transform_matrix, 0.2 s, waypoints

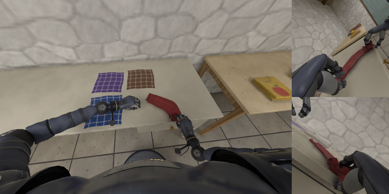R 354 -243 806, 69 8 -72, 72 8 69, 30, tips 15 26 125, 21 72 126, 4 70 126, -13 68 122, -27 70 109. L 445 23 878, 17 -50 -85, -29 80 -53, 8, tips 15 -35 124, 21 -58 125, 4 -58 125, -12 -59 122, -28 -61 109. Base. Head -5 55. Camera 122 -6 1454, 57 -5 -82, -9 -100 0
right matrix: -0.116 0.715 0.689 0.354 0.993 0.083 0.082 -0.243 0.002 0.694 -0.720 0.806; gripper: 0.030; thumb: 0.015 0.026 0.125; index: 0.021 0.072 0.126; middle: 0.004 0.070 0.126; ring: -0.013 0.068 0.122; little: -0.027 0.070 0.109
left matrix: -0.942 -0.287 0.175 0.445 -0.336 0.797 -0.501 0.023 0.005 -0.530 -0.848 0.878; gripper: 0.008; thumb: 0.015 -0.035 0.124; index: 0.021 -0.058 0.125; middle: 0.004 -0.058 0.125; ring: -0.012 -0.059 0.122; little: -0.028 -0.061 0.109
base: 0.000 0.000 0.000
head: -0.088 0.959

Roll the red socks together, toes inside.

right matrix: -0.116 0.796 0.594 0.356 0.993 0.093 0.070 -0.244 0.001 0.599 -0.801 0.809; gripper: 0.022; thumb: 0.015 0.029 0.124; index: 0.021 0.065 0.126; middle: 0.004 0.065 0.126; ring: -0.013 0.065 0.122; little: -0.027 0.067 0.109
left matrix: -0.942 -0.288 0.175 0.446 -0.336 0.798 -0.501 0.023 0.005 -0.530 -0.848 0.878
